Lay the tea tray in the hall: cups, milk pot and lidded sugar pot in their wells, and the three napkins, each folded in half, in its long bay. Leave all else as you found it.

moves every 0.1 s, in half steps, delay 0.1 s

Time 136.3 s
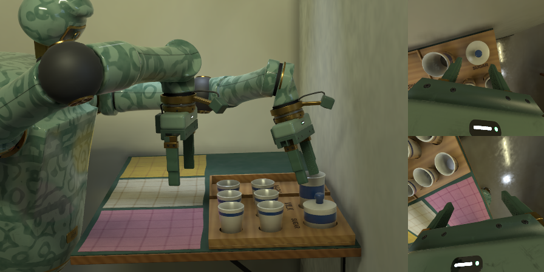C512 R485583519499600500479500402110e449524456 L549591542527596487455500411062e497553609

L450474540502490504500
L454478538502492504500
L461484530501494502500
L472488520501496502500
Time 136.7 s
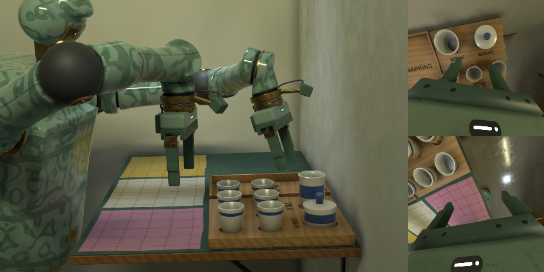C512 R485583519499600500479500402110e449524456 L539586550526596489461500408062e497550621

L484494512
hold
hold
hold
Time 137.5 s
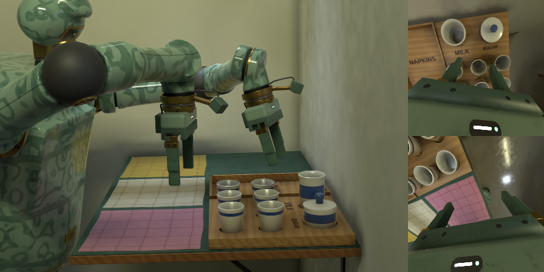C512 R484583522499600500483500401110e450524458 L535586557526596491465500406062e492550626

B472484554
B468481563
B464478569
B463477571
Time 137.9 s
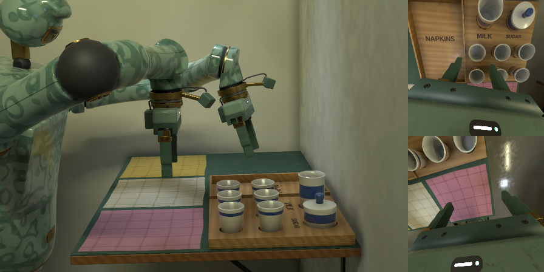C512 R475583537499600500502500400110e454524468 L519586580527596495483500401062e464550640

B463478571
B465480568
B469482561
B474484552
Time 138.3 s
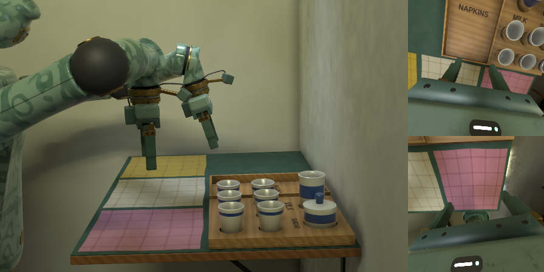C512 R463583551499600500522500402110e457524479 L497586602528596501503500400062e432550650

B480488539
B487493525
hold
hold
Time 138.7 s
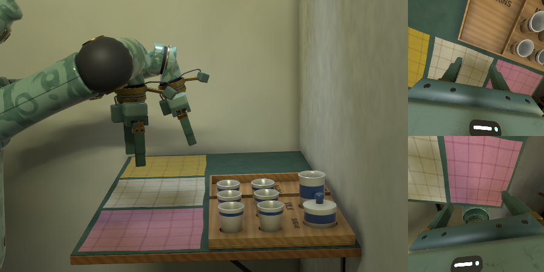C512 R458583555499600500530500405110e457524483 L487586610528596503511500401062e418550652

hold
hold
hold
hold
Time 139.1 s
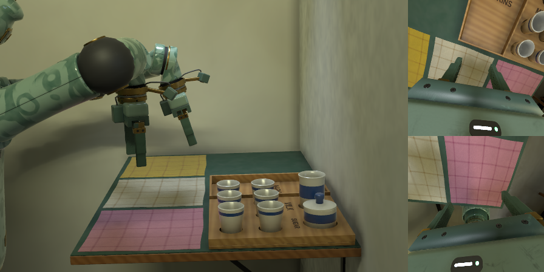C512 R458583555499600500530500405110e457524483 L488586609527596503511500401062e418550652

hold
R500500500500504500500 L497500499
R502498499500508500494 L493500499
R504500498501516497500 L488500499
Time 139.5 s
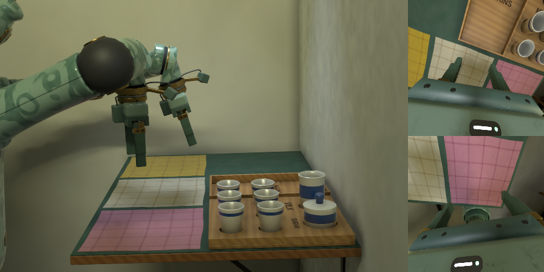C512 R458583555499600500527500404105e457524483 L487586609527596503511500401062e418550652

R506500499501522497493 L484502499
R506500499501528497500 L479502499
R508500498501532497493 L477504498
R510502497501534497500 L474504497
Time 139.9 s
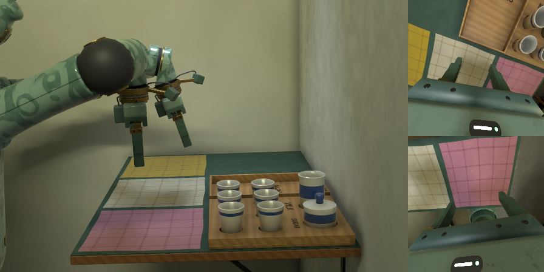C512 R460583555501600500507500400091e458524483 L483587609528596503511500401062e417550655

R514502497500536496495 L470506497500502500500
R514502497502536495500 L468506498
R515502499503534496494 L465506497
R514502497503534496500 L465506497
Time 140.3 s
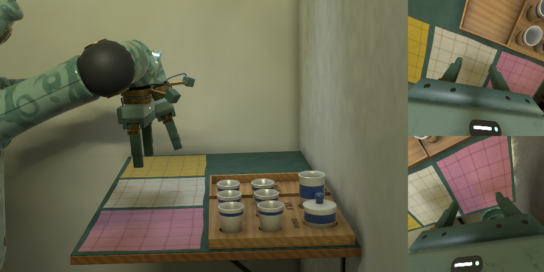C512 R464584555504600500480501402080e458525482 L477588609528596503510500401062e414550659

R514502497503534496494 L467506496
R514502497503534496500 L465506497501502502500
R517502498503534496494 L465506497
R516504497503536496500 L465506497
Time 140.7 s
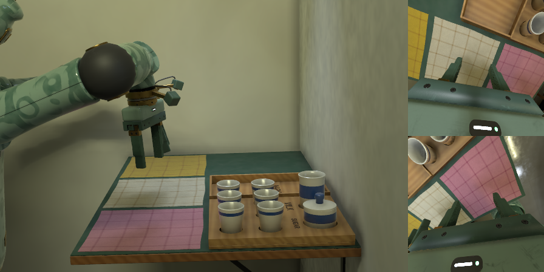C512 R467585554507600501455504411068e458526482 L469590608528596503510501400062e411550662

R514504497503536496494 L467506496498502501500
R514502497503534496500 L466506494
R514502497503534496500 L466506494
R514504497505536496500 L467506492
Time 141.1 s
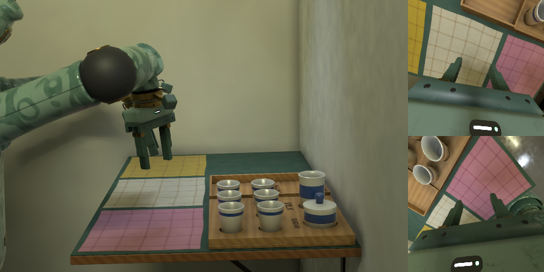C512 R470586554509600500436506423062e458527482 L463591607528596502509500400062e409550665

R514506497505536496500 L467508492501502502500
R513506498505534497500 L466508490e495506507
R513506498505534497500 L468508489500502500500
R513508498505534496500 L469508486
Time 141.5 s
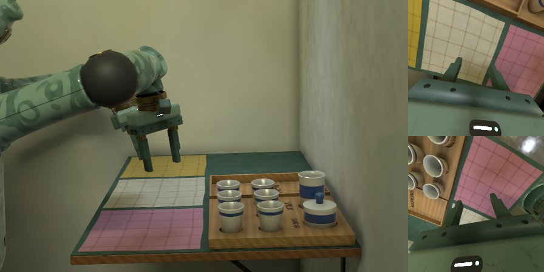C512 R473587553511599501418510444062e459529481 L456593605527596502508500400062e408550666

R513508498505534496500 L470508484500502500500
R513508498505534497500 L472506483
R510510497505534497500 L472508480
R510510497505534496500 L473508477499502503500
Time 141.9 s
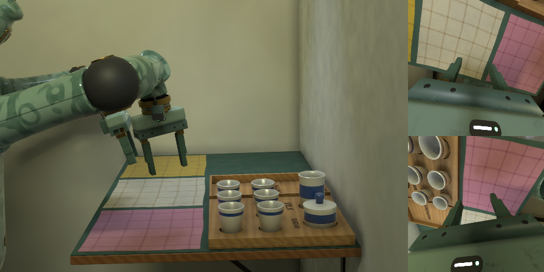C512 R476589553514599501406514467062e460531481 L450595602528596502507500400062e407550667

R510510497505534497500 L475508477
R511512499505534497500 L477508476500502500500
R510512497507534496500 L479508475
R508512498507534496500 L481508471500502500500
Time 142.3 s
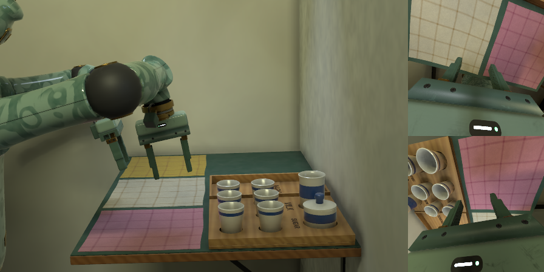C512 R479592552517599501402517497062e460534480 L444597596527596502505500400062e410549664

R506512499505534497500 L485508469
R506512499505534497500 L487508469500502500500
R506512499507536496500 L487506469e519506475
R506514499507536496500 L489506468500502500500e519506475
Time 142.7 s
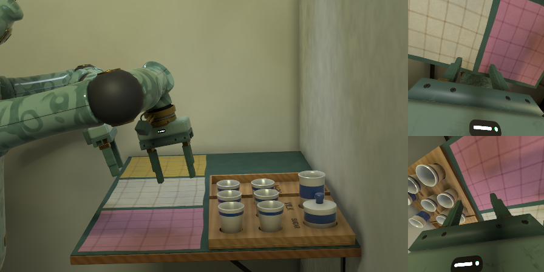C512 R480595552519598501404518520062e461536480 L442599590527596501504500400062e413548660

R506514499507534496500 L490506467
R506514499507532496500 L493506468500502500500
R504514498507534496500 L495506467
R504514498509534496500 L497506466498502501500
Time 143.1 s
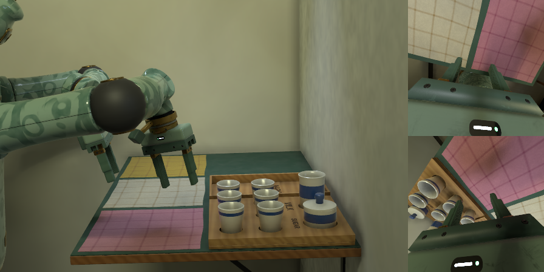C512 R482598552522598501413519545062e462540480 L440600583527596501503501400062e417549654

R504514498509534496500 L497506466
R504514498507534496500 L498506465500502500500
R502514499507534496500 L498506465
R503514501509534496500 L499504467500502500500
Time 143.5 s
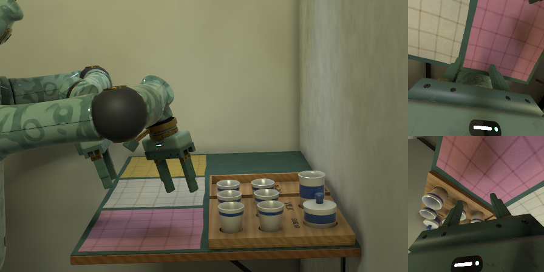C512 R483602552525597500431518570062e462544480 L440602574527596501502500400062e422548646

R502514499510534497500 L498504468e514508469
R502514499510532497500 L497506466
R502514499509532496500 L498506465500502500500
R502514499509534496500 L498506465
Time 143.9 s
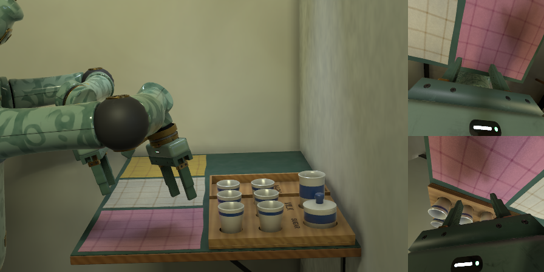C512 R484605552527596500451514586062e463548480 L440603567526596501501501400062e425549639

R502514499510534497500 L498508468
R500514500510534497500 L498510468498502501500
R500514500509532496500 L498512470
R500514500509532496500 L498514470
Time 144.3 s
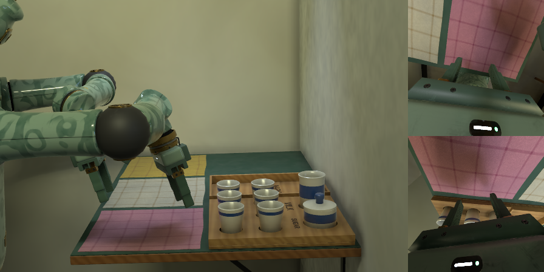C512 R484609552530595499475508596062e463552480 L440606560526597500500500400062e427550632

R500514500512532497500 L499514471
R500514500510528497500 L498518474
R502512499507524496500 L498520479500502500500e503524479
R500512500505518497500 L497520484
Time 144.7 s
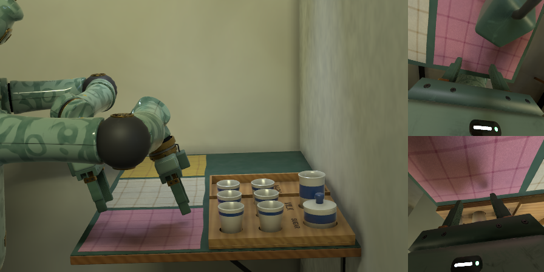C512 R484612552532595499494502600062e463555480 L440609555526597500499500400062e428552627

R498510501504510498500 L498520487
R500508500502504499500 L499518494
R500508500 L498514496
L499510498
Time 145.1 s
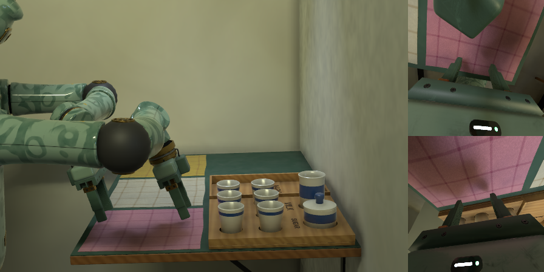C512 R485614552533594499502500600062e463557480 L440614552526597500499500400062e428557624

R497502499 L499506498
hold
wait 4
R498496501
hold
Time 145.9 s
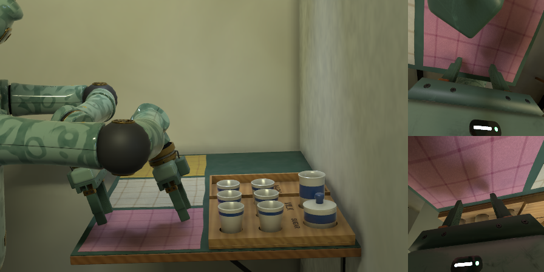C512 R484615552533594499502500600062e463557480 L440615552526597500499500400062e428558624

hold
hold
R499502498 L498502501
R499506498 L498506501
R497512499 L498510501
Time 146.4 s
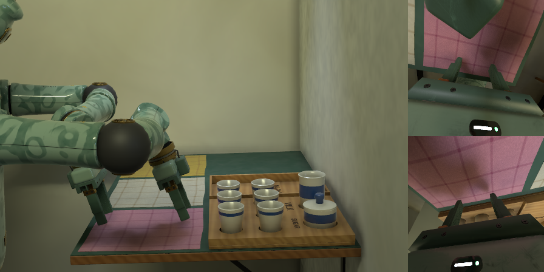C512 R484615551533594499501500600062e463558480 L440615552526597500499500400062e428558624

R498514501 L498512501
R498514501 L498512501499502498500
R500514500 L496512502
R499512498 L496510502
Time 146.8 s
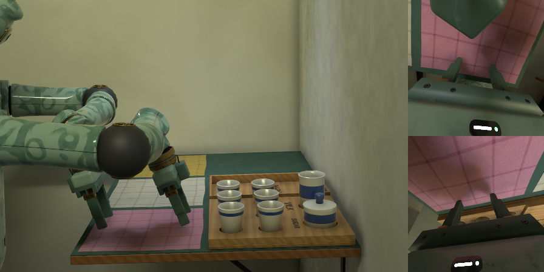C512 R484618552533595499501500600062e462560480 L439618553526597499498500400062e428560625

R497508499 L498508501
hold
hold
hold
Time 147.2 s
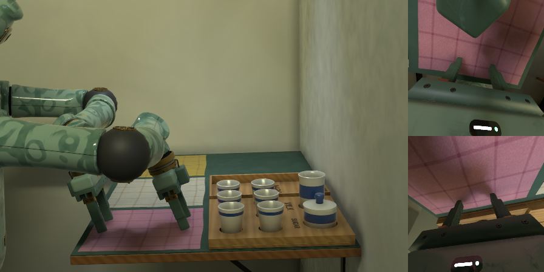C512 R484620551533594499501500600062e462560480 L439619553526596499498500400062e427561625

R500500500 L500500500
R500502500 L500502500
R500504500 L500504500
R502504499 L500504500
R502504499 L500504500
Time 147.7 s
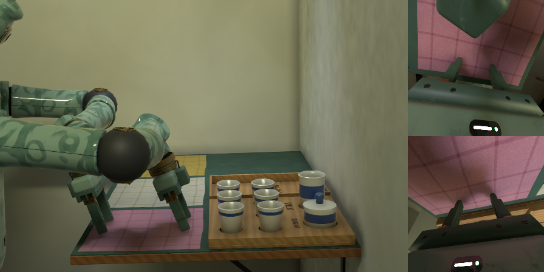C512 R484621551533594499501500600062e462561480 L439620553526596499498500400062e427562625

R500504500 L500504500
R500504500 L500504500
R500506500 L500504500
R500506500501500502497
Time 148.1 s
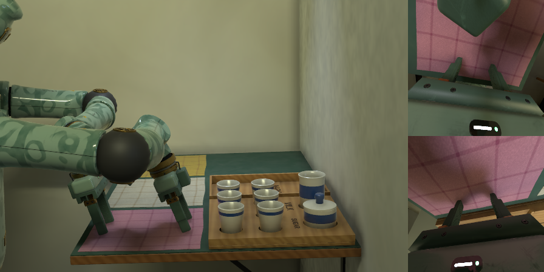C512 R485621551533594499502500600063e462561480 L440621553526596499498500400062e427562625

R500506500501500502509
R500504500 L500506500
hold
hold
L500504500
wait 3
R500506500500500500500
hold
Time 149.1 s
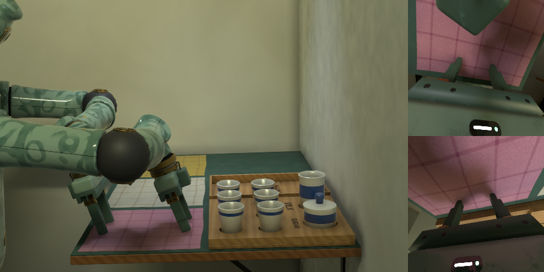C512 R485621551532595499502501600062e462561481 L440621553526596499498500400062e427562625

R500504500500500500500
L500506500
R500506500
hold
hold
R500506500500500500494 L500504500500500500494
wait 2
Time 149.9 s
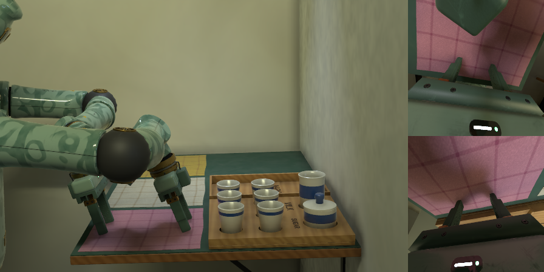C512 R485621551533594499502501600060e462561481 L440620553527596499498499400056e427562625

hold
R500506500500500500494 L500506500501500502494
hold
L500504500
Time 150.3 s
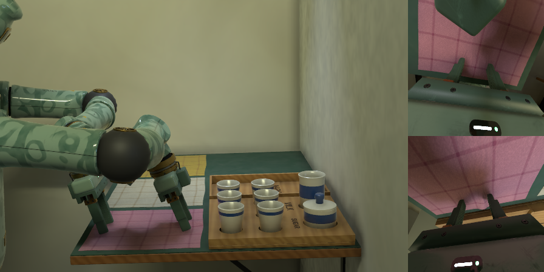C512 R485621552533594499502501600051e462561481 L440621553526596499498500400051e427562625

hold
R500504500501500502494 L500504500500500500494
hold
R502506499 L501506502
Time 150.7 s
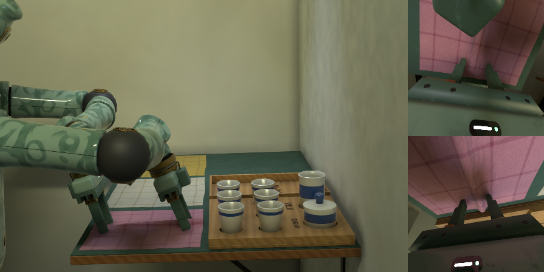C512 R485621552533595499502501600045e462561481 L440621553526597499498499400045e427562625

hold
R500506500500500500494 L501504502500500500494
hold
hold
